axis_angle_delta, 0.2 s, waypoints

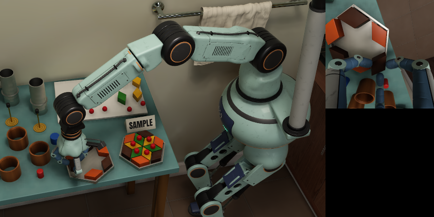R 621 179 55, 0 0 -100, 76 65 1, 31, tips 0 -26 133, 19 12 132, -19 12 132. Base. Camera 638 1125 1248, -21 -68 -70, -97 22 8

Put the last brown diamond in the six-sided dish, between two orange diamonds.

position: -0.1 0.0 -0.1; gripper: 1.6; thumb: 0.0 0.4 -0.2; index: -0.3 -0.3 -0.2; middle: 0.2 -0.2 -0.1
base: 0.0 0.0 0.0
